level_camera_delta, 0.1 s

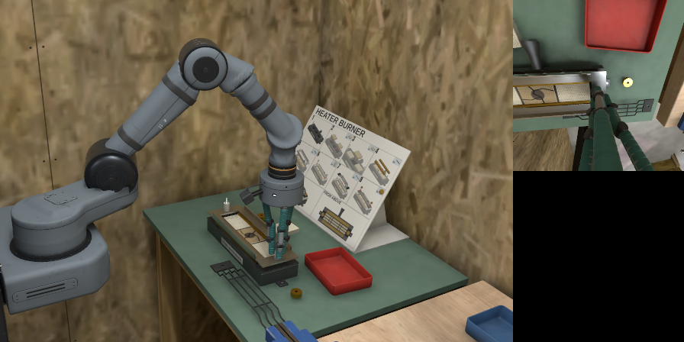R 75 747 1238, 0 100 0, 94 0 -34, 14. Base. Camera 826, 1 40 92, 100 -3 0

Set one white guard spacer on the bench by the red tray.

R500481501500500500486
